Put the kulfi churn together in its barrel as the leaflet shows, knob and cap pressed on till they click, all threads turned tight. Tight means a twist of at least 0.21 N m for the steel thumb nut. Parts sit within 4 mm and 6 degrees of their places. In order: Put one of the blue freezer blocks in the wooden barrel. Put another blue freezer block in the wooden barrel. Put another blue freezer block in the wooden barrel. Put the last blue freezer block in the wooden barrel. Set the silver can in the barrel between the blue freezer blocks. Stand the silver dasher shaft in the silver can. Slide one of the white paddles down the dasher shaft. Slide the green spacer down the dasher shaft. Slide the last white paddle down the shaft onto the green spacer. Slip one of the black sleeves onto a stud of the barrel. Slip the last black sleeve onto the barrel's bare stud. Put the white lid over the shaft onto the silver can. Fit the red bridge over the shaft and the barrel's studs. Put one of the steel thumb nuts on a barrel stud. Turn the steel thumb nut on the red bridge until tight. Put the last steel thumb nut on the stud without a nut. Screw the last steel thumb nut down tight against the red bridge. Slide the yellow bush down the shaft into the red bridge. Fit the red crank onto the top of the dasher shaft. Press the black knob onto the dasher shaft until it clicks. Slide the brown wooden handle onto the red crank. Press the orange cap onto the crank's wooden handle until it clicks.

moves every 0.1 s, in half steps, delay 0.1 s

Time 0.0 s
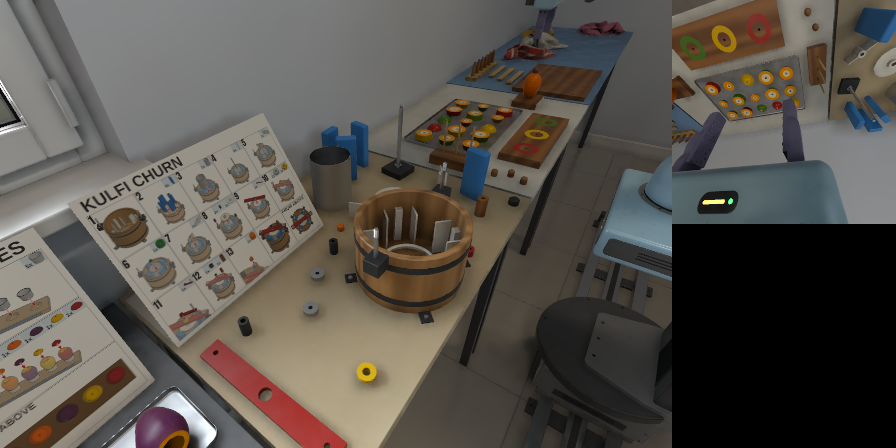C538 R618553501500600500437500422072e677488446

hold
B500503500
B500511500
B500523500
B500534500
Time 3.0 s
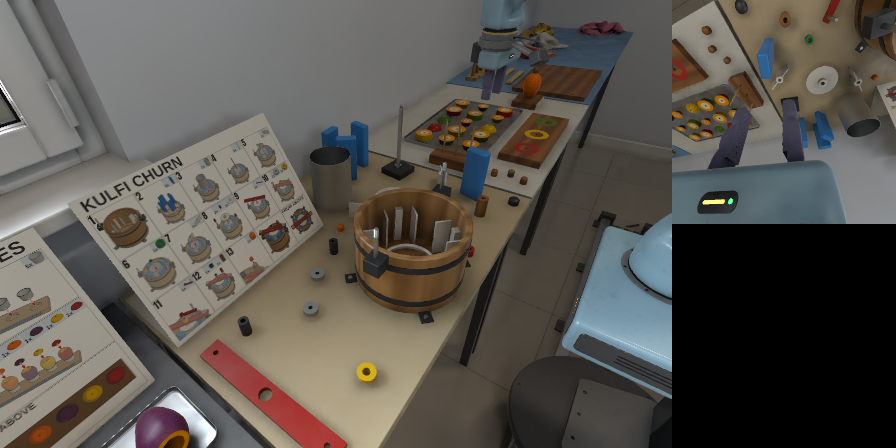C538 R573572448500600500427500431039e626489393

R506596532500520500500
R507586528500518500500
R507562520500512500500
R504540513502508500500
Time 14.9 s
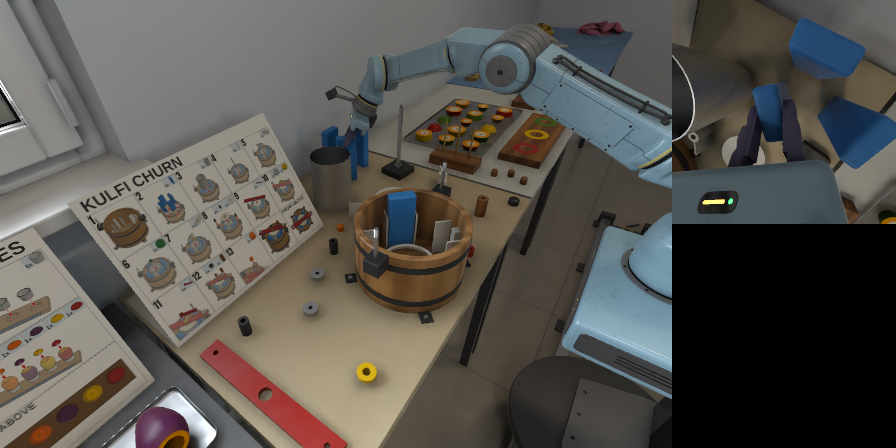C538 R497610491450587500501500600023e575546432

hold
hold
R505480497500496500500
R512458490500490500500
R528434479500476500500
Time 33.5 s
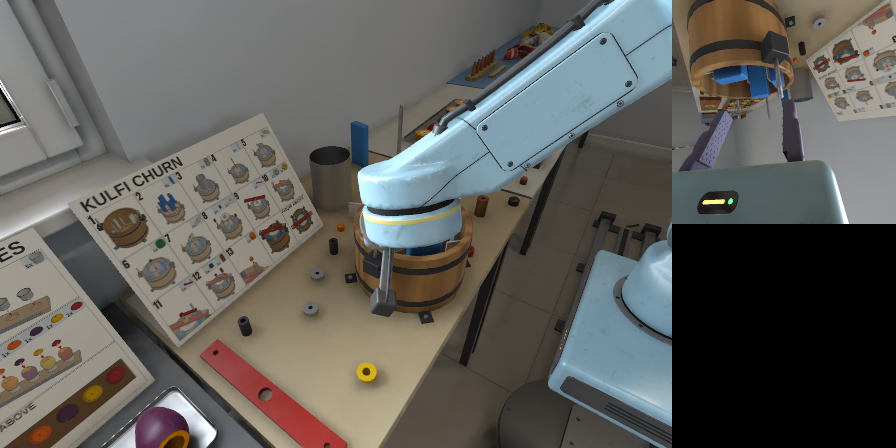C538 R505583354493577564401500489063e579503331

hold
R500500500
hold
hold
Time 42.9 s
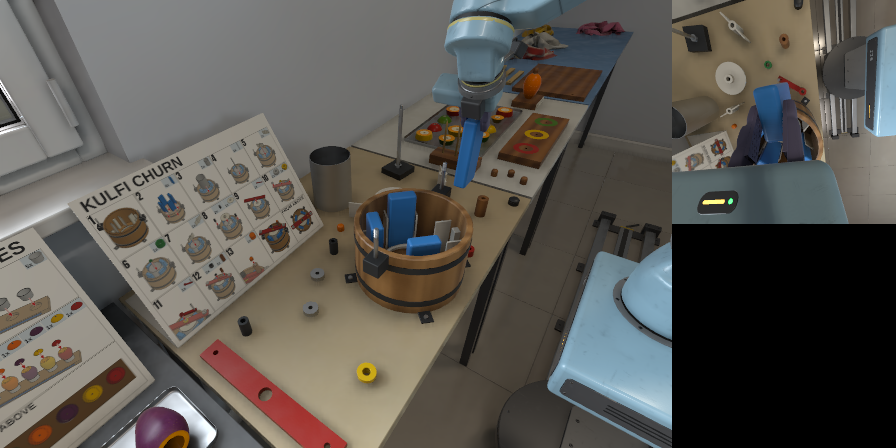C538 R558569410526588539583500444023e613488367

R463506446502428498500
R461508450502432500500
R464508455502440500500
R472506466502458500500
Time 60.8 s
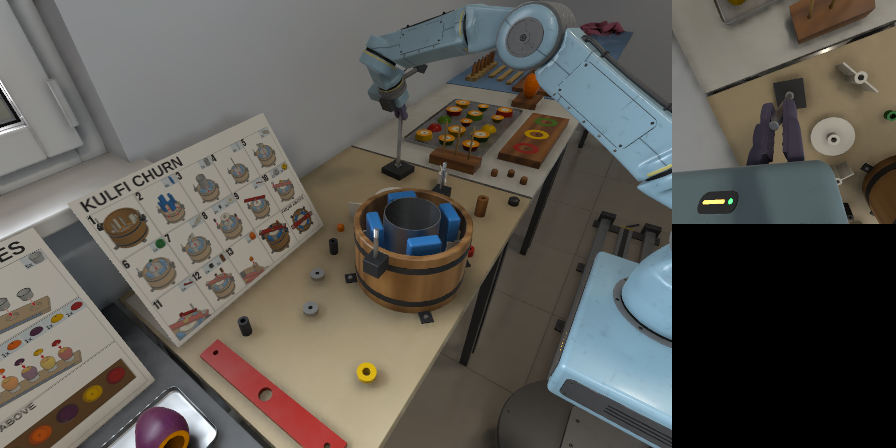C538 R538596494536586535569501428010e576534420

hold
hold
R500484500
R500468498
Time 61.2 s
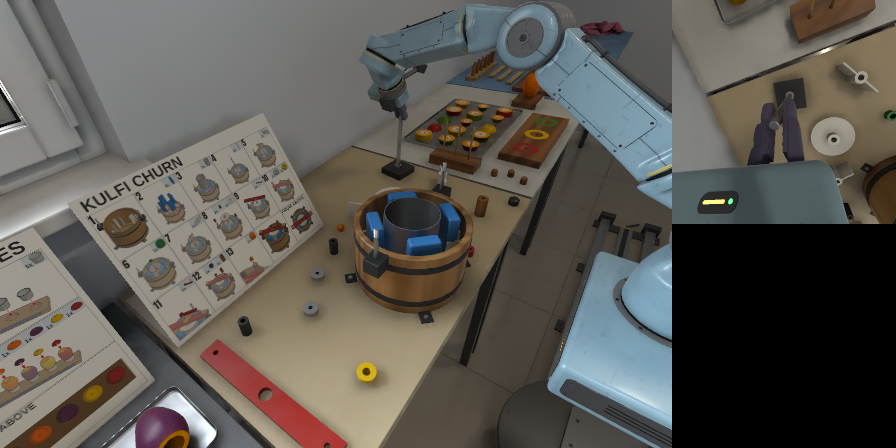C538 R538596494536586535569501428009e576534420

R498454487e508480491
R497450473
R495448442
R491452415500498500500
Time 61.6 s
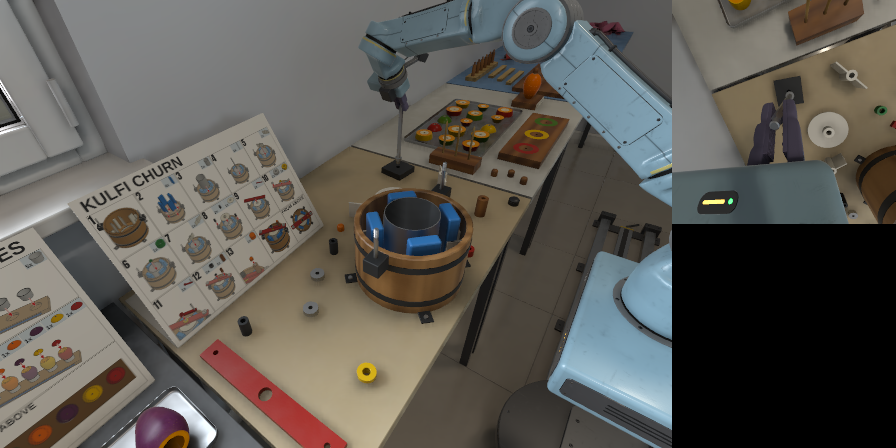C538 R537588491536586536569501428009e578530418

R490452402500496500500
R490452399
R491452397500498498500
R490454399500496498500
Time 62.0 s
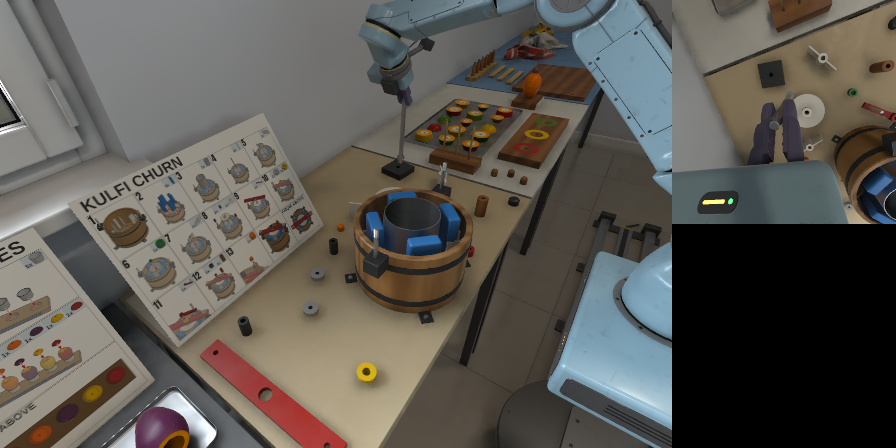C538 R536577471535587536571501429009e582515405

R490454399
R490454399498498500500
R490456400498496500500
R489456398
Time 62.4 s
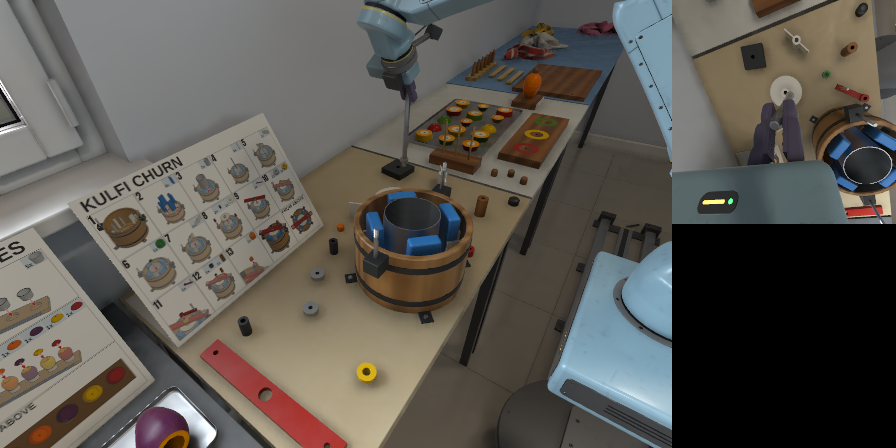C538 R534567449534586537572501431009e585505391

R489458396500498500500e519472453
R489462396500498500500
R489464394500496500500
R488468392
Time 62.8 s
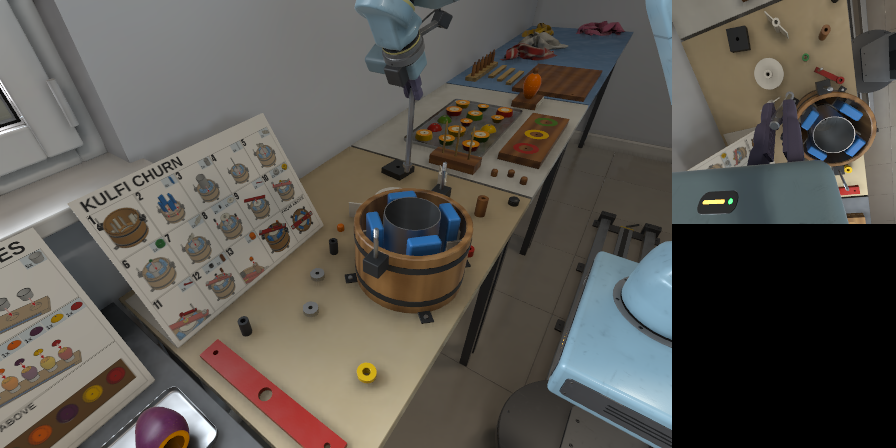C538 R531558427533586538574501433009e590498380

R488478392500498500500
R489492394498496500500
R489508404
R490528423500498500500
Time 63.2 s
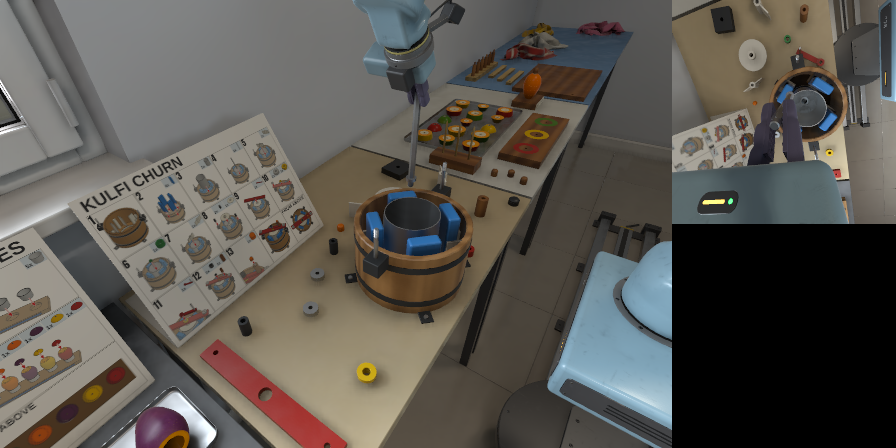C538 R529554403532587538576501435009e592495371

R494560454500498500500
R498586479500498500500
R499596494500498500500
R498592498500496500500
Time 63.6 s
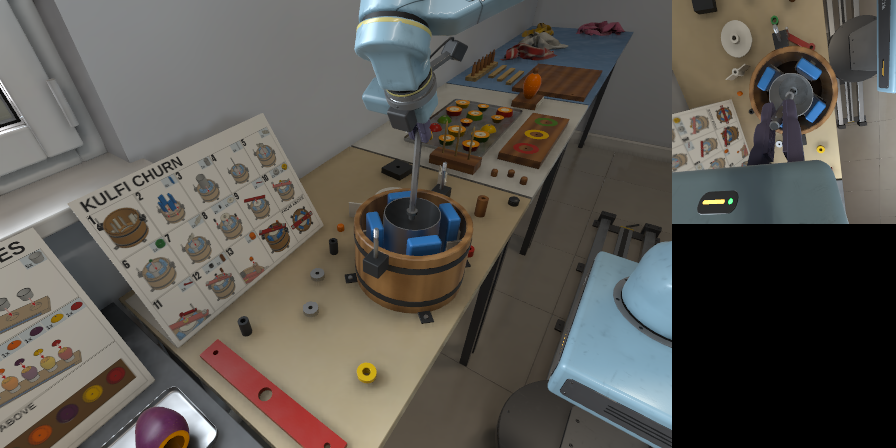C538 R528566392532586539577501436009e589496369

R500568500
R500544500
R500520500
hold
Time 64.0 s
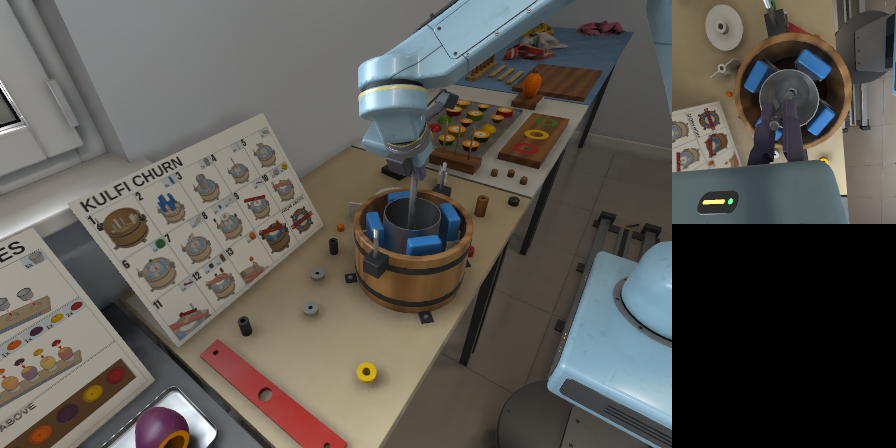C538 R527581392531586540578501437009e584499371

hold
hold
hold
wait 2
R500516498
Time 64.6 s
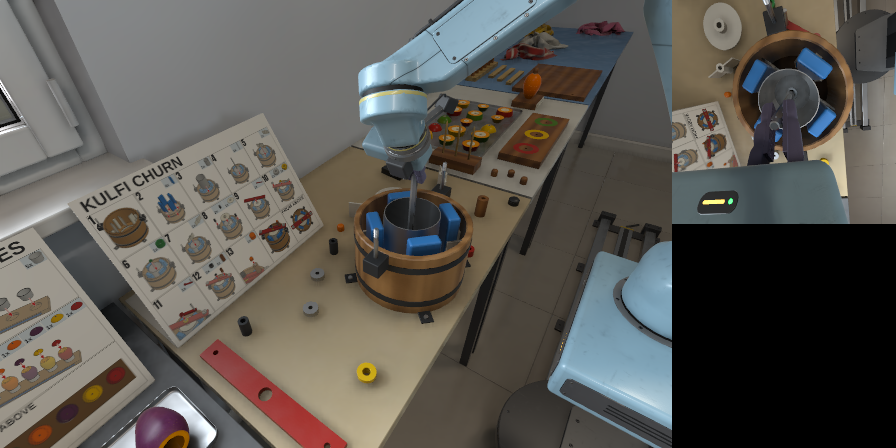C538 R527582392531586540578501437009e583499372

R500532498498498500500
R500536498
R502528500500498500500
R500522500e492508511
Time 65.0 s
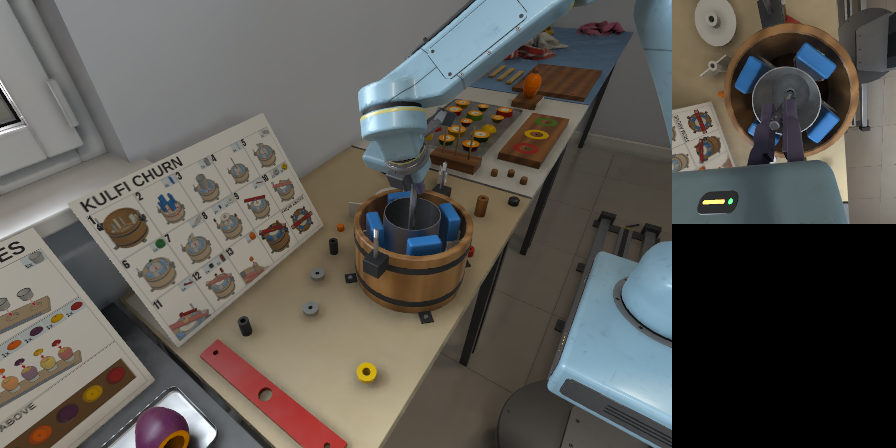C538 R528588392531587539579500438009e581501373

R500518500
R500516502
R500512500
R500506500
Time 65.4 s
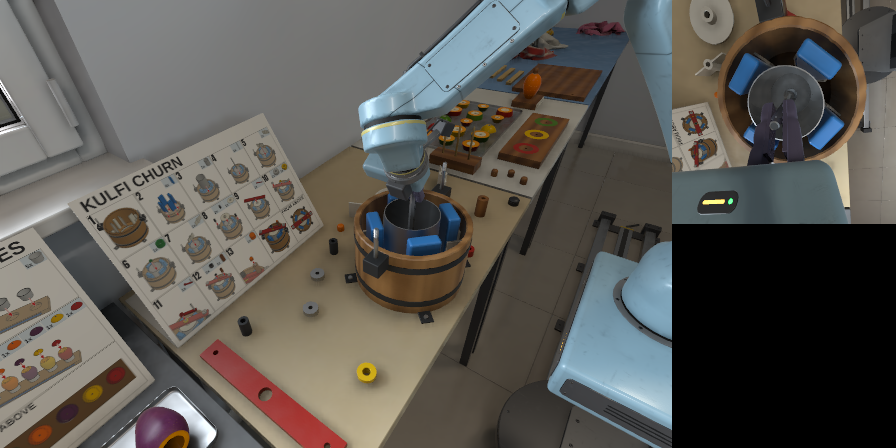C538 R528592392531587540579500439009e580502374

hold
R500500500
hold
R500500500500500500510
R500500500500500500508
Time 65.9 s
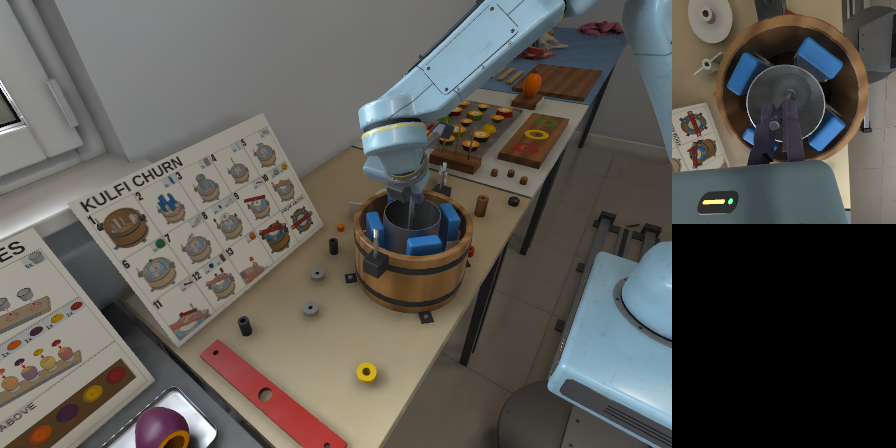C538 R528593392531587540579500439009e579502375

hold
hold
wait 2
R502480498
R505462497
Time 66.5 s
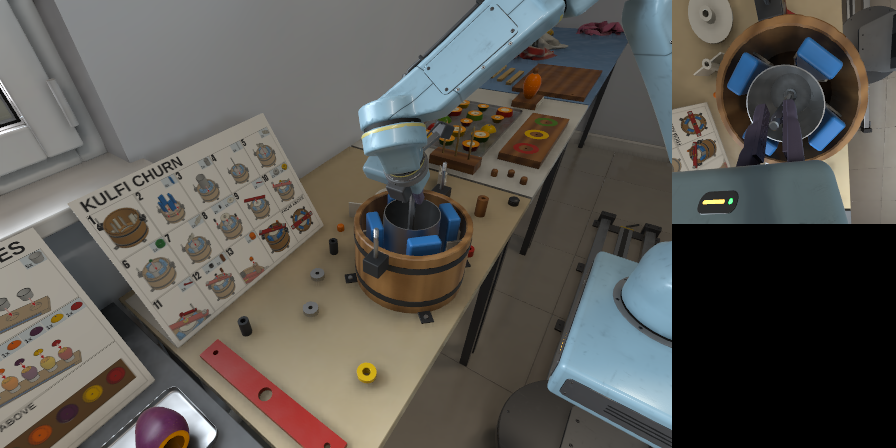C538 R528593392531587540579500439017e579502375

R505450497
R500448500
R498444502
R497446507
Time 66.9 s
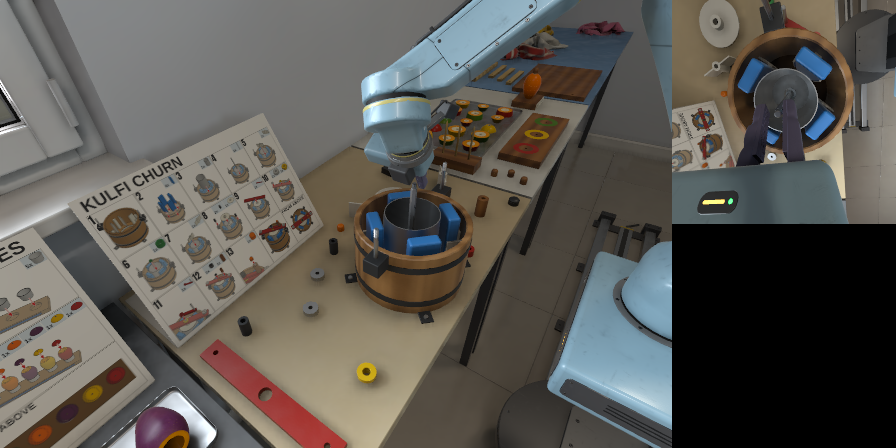C538 R528583391530587540579500439017e584499372

R489472524500508498500
R481504545500516498520
R470538564500528500500
R466556573500540500500
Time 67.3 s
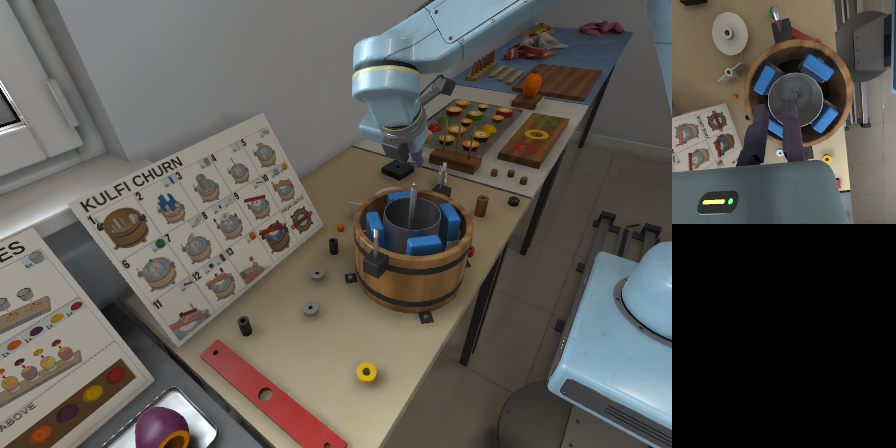C538 R526577397533586538575500434019e583500373

R462568574500546500500
R458572572500546500500
R459572568500546500500
R457574565500546500500
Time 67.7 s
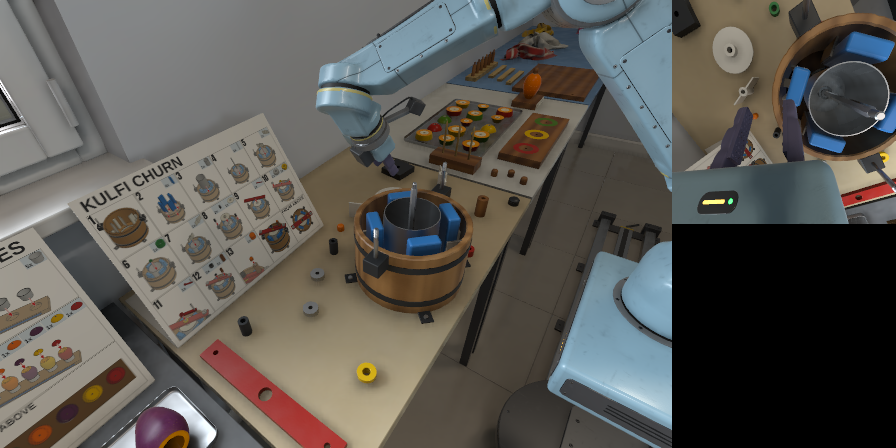C538 R517590412544586525550500414037e568514384

R457576565500546502500
R458576561500544502500
R461574558500542500500
R461570554500540500500
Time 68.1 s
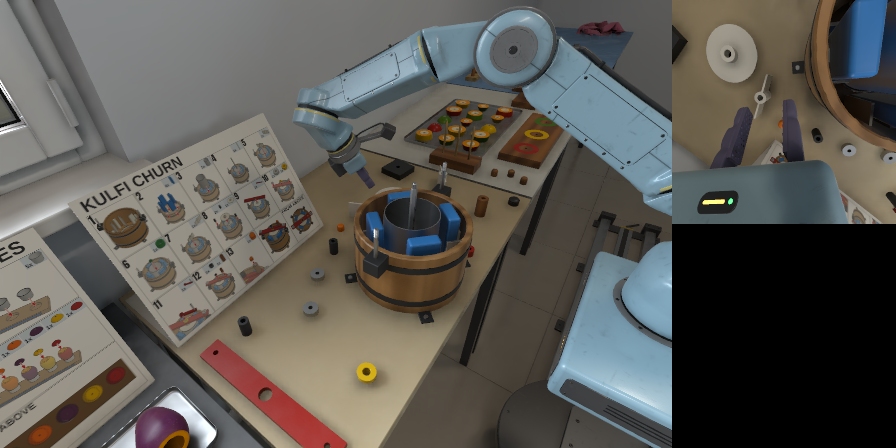C538 R508606426549587509518500402037e555534395

R470554539500528500500
R482534521500516500500
R490516508
hold
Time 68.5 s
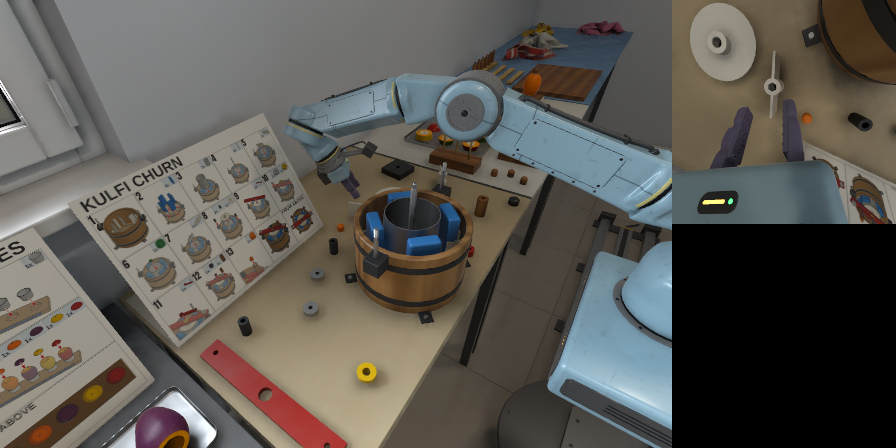C538 R502618435550586498496500400037e547555400

hold
R500500500
hold
hold
R510518500
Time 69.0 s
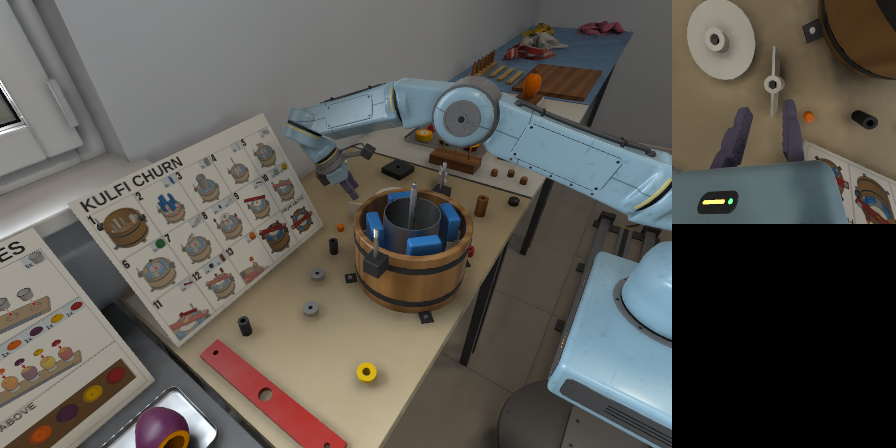C538 R501619435550586497495500400037e547557400

R520536500
R526542501e521486520
R522540500502500502500
R518530501
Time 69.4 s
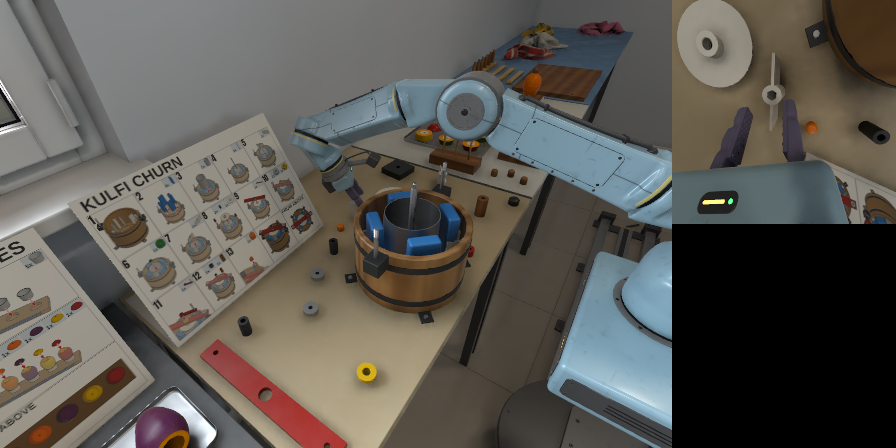C538 R505625435550586497495500400037e549555403

R512520502500500500500
hold
hold
R500500500500500500463
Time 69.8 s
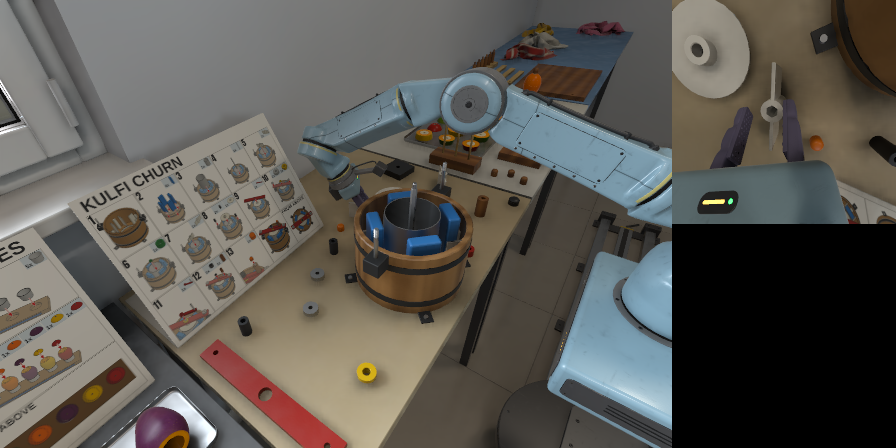C538 R508630436550587498495500400037e551554405

hold
hold
hold
hold
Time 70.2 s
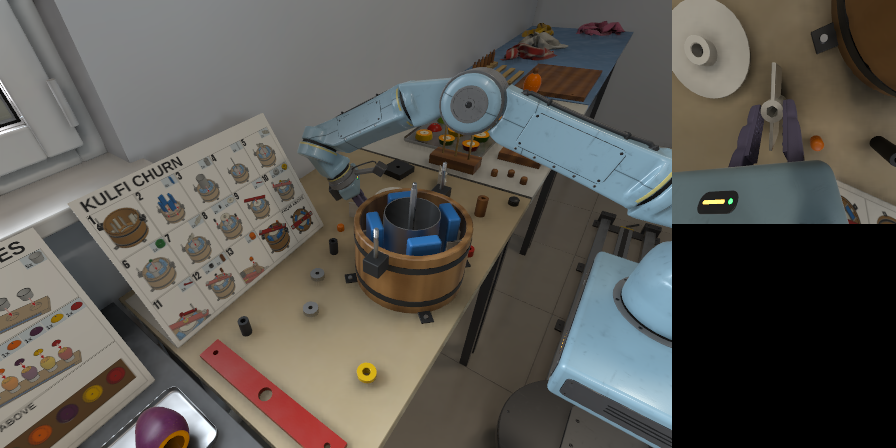C538 R508630436550587498495500400022e551554405

hold
hold
hold
R500478498500506500500
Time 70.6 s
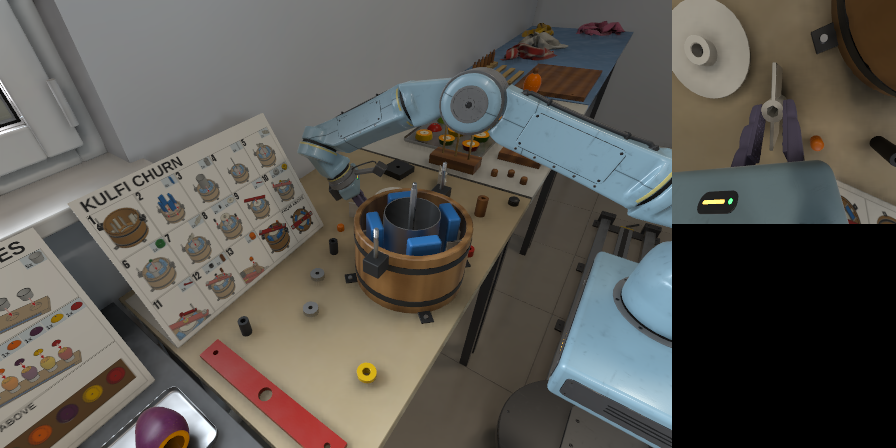C538 R508630436550587498495500400021e551554405

R501454496500516500500
R504424491500538500500
R505406485500558500500
R505394483500568500500
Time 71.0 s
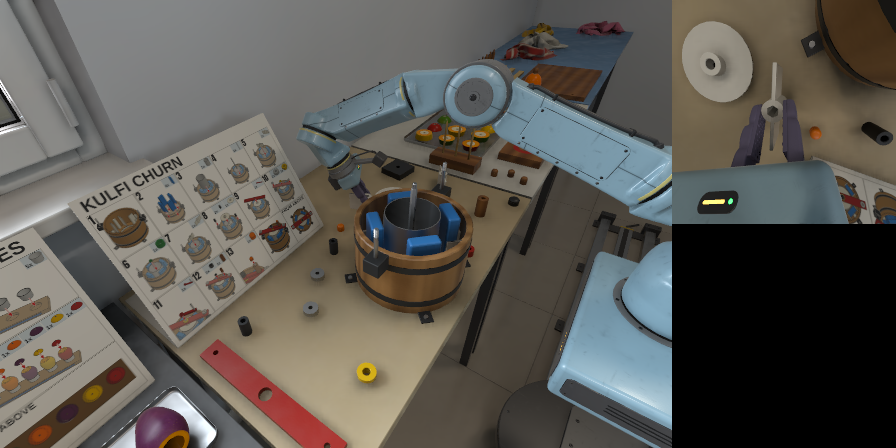C538 R508621434549587491481500402021e552550405

R506394481498570500500
R506392479498572500500
R509394475498570500500
R513398464498570500500
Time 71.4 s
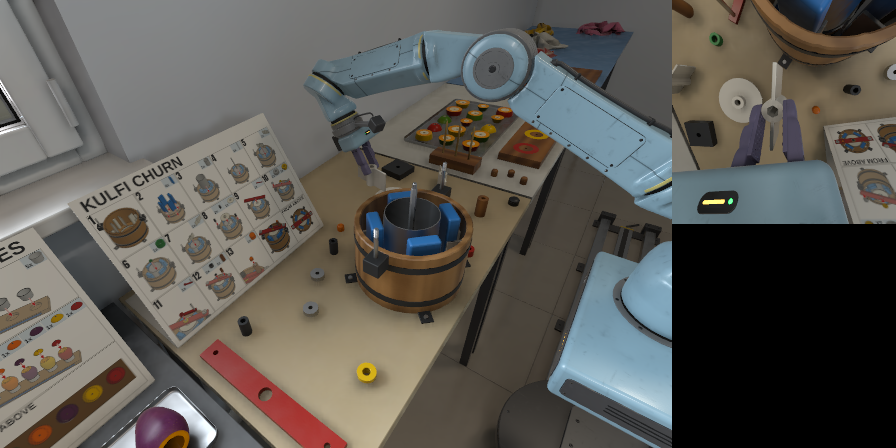C538 R509598430537587468434500425021e559538405

R519408453498570500500
R530422438498570500500
R534442427498568498500
R537464420500566498500
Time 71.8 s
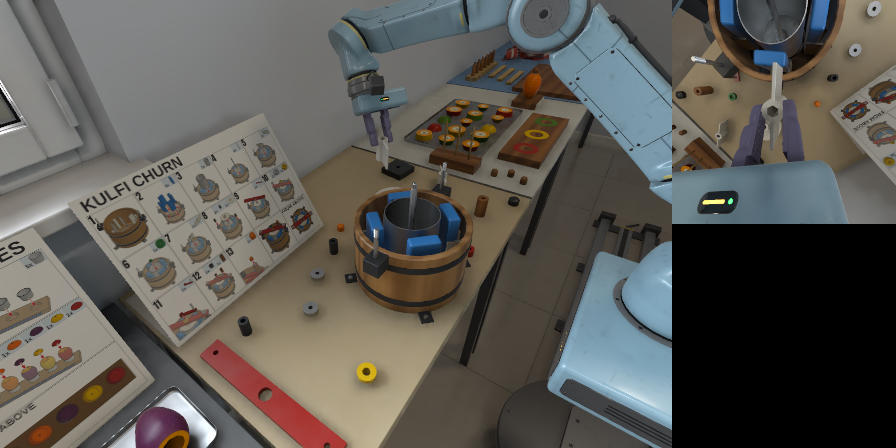C538 R513578420515587453405499468021e572519399

R540480416500564500500
R542484416500562500500
R541482422500560500500
R532480439500546500500
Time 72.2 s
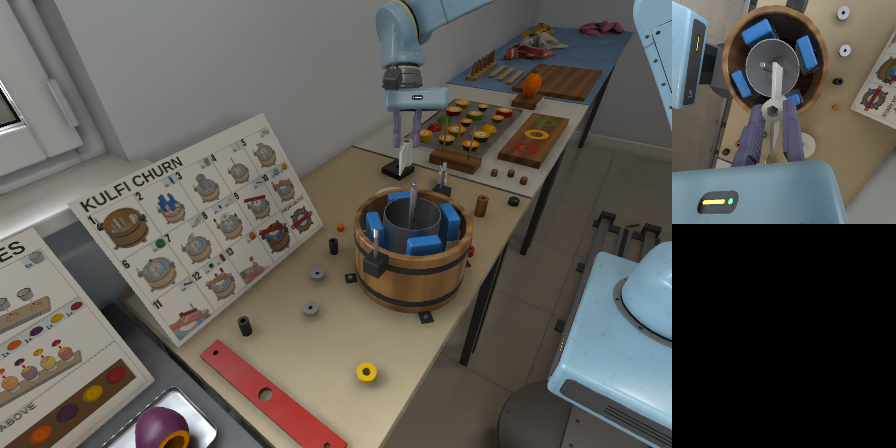C538 R522572403491587451401499516021e588500382

R521480461500528500500
R509488483498512498500
R503496494
R500500500500500500500
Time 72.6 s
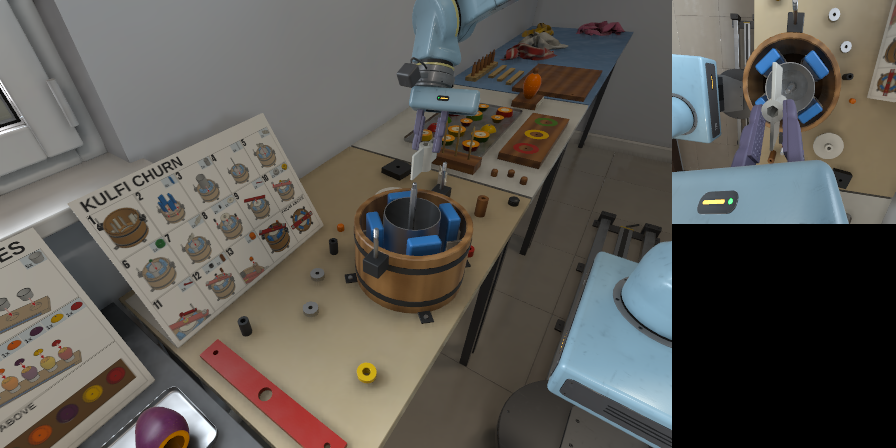C538 R527569393480587454408500540021e598493373

hold
hold
R500500500
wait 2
R489512496500502500500
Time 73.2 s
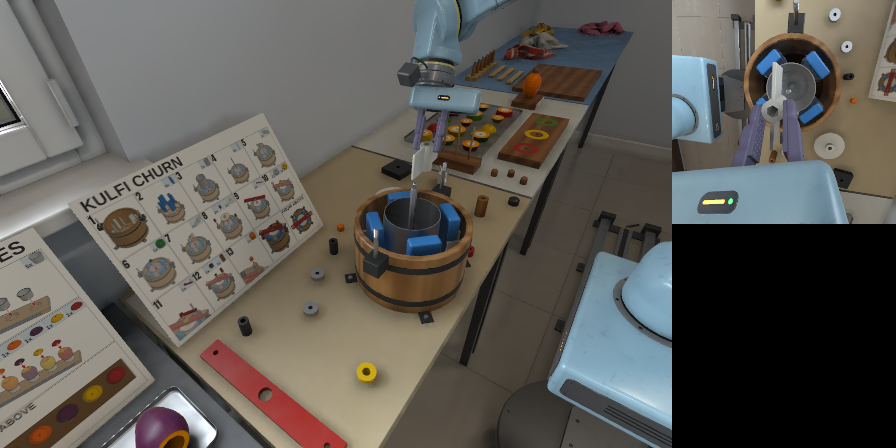C538 R527569393480587454408500540021e599493372

R479524494
R479526494
R487524495
R494522497
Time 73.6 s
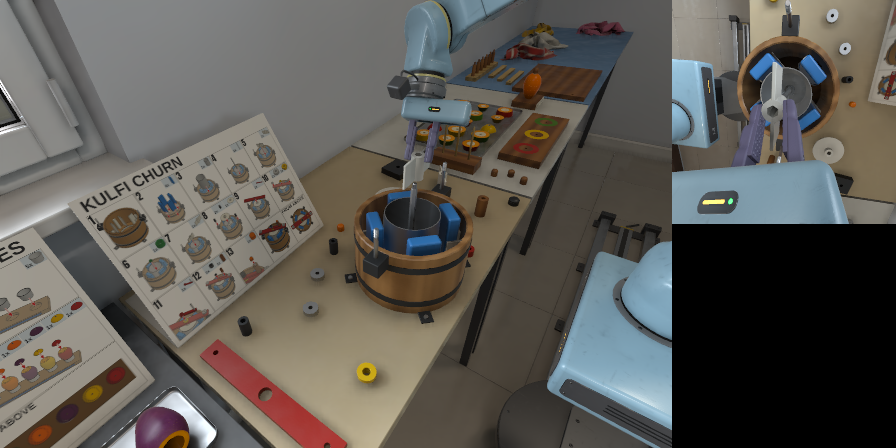C538 R523573392480587454409500541021e595494373

R498522500
R502518502
R502520502
R502526500
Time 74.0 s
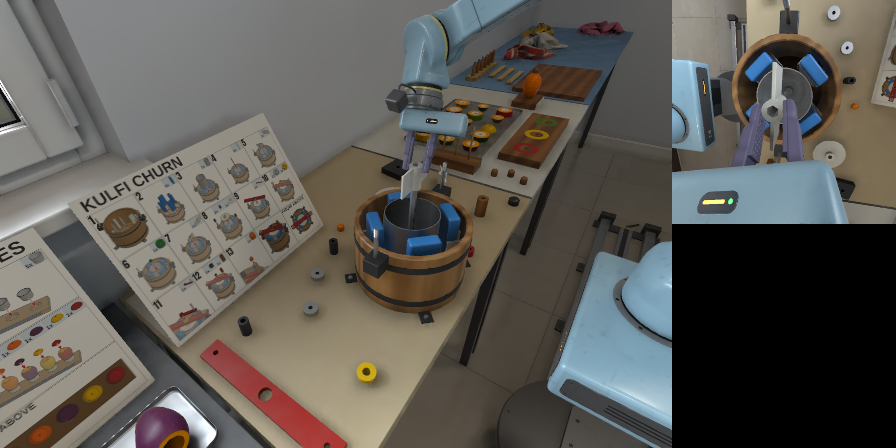C538 R523578392479587454409500541021e593495374

R502534500
R502548502
R500556502
R500562500
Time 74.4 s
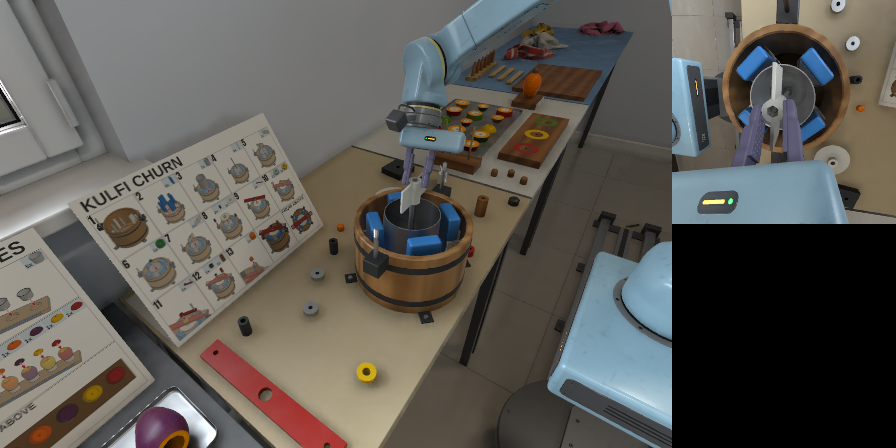C538 R523587392479587454409500541021e591497376

R500562500
R500562500
R500558500
R500554498
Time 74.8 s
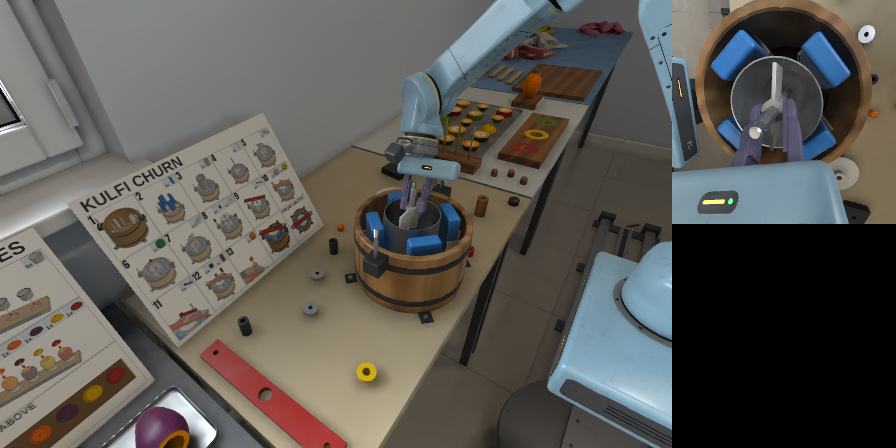C538 R523600392480587454409500541021e585501380

R500546500
R500532500
R500522500
hold
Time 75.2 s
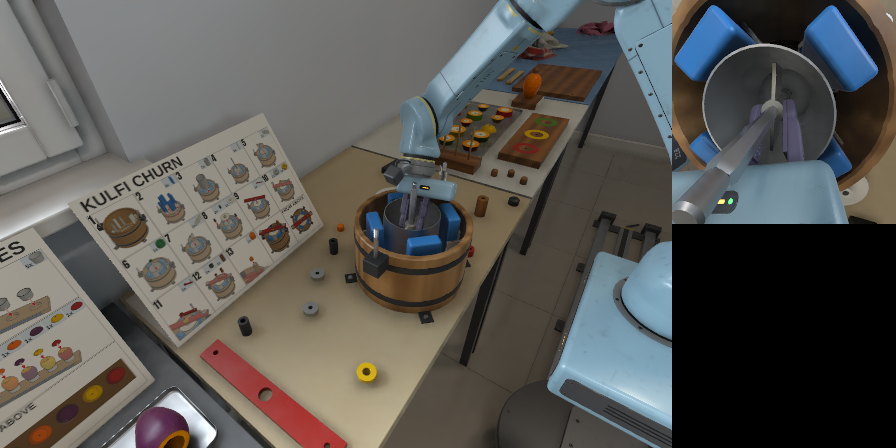C538 R523609392480587454409500541021e580505383

hold
hold
R500500502
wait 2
R500500500500500500510
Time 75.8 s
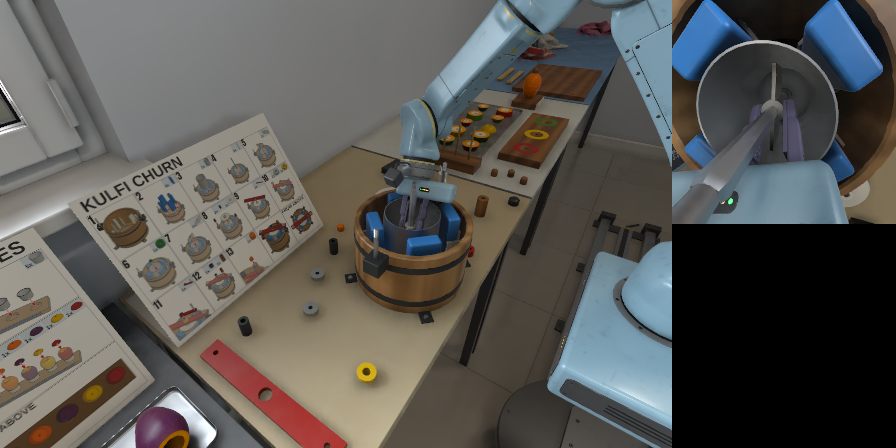C538 R523610392480587455409500541021e579506384

R500500500500500500508
hold
hold
hold
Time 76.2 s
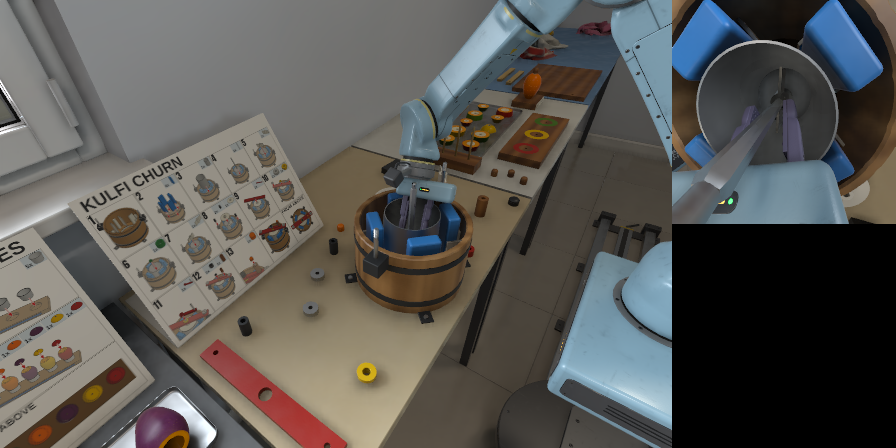C538 R523610392480587455409500541029e579506384

hold
hold
hold
R498482502
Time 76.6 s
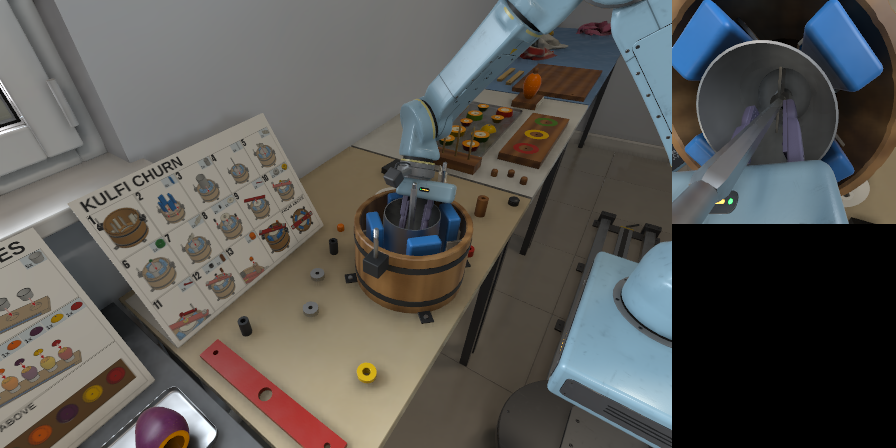C538 R523610392480587455409500541029e579506384

R496464501
R498452502
R500448500
R500446500
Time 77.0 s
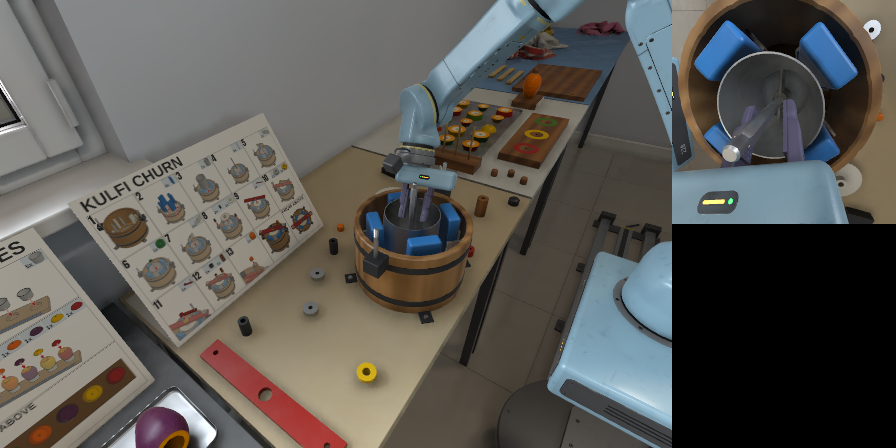C538 R523602393479587455409500541029e582503382

R500446498
R500444500
R500440500
R500434500
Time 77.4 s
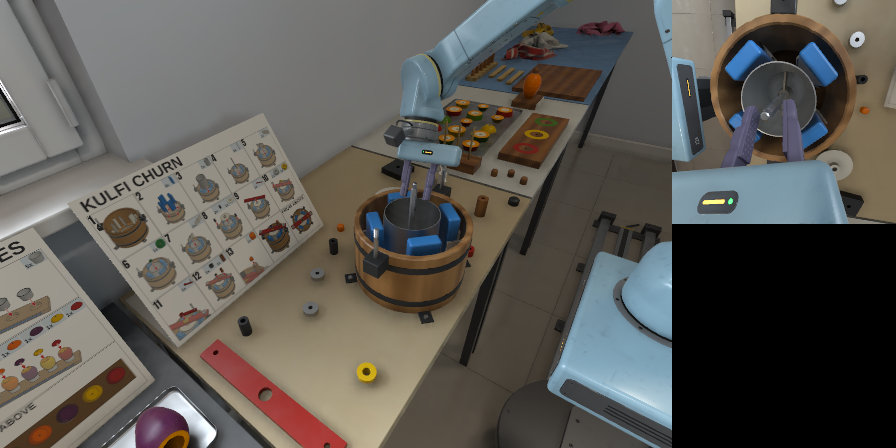C538 R523590393479587455409500541029e587499378

R500432502
R499450514500498500500
R498476532500492500510
R499510559500474500500
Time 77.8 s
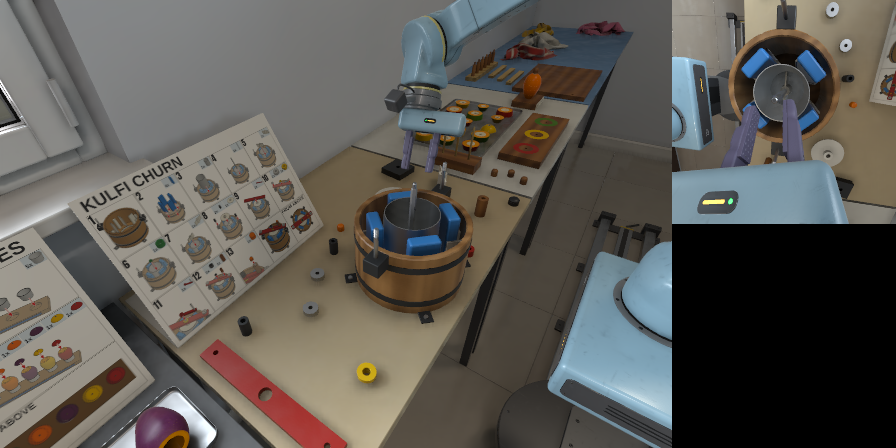C538 R523577395480587454408499540029e592496375

R503536580500456500500
R512556588500448500500
R523566584500446500500
R535572576500444500500
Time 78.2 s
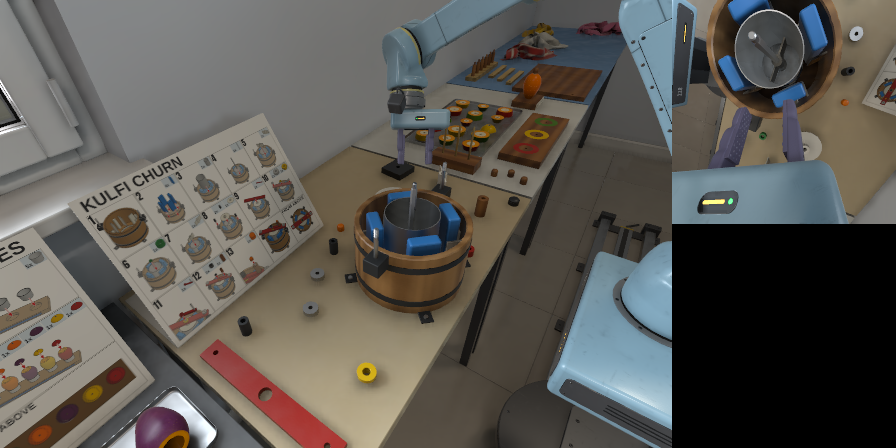C538 R525586411496587451400500508039e585504388

R542578571500444500500
R549580564500444500500
R554582559500444500500
R555584555500444500500
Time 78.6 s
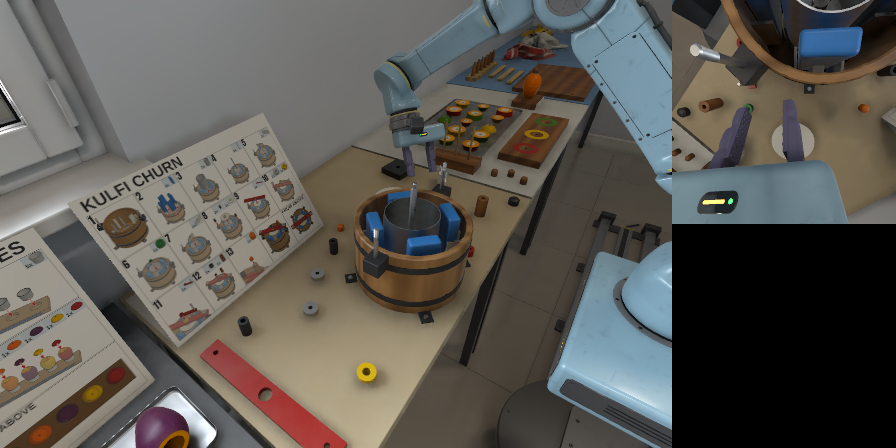C538 R534603426517587453406500466039e579516402

R556582551502444500500
R554580547502446500500
R548572537502452500500
R537556521500466500500
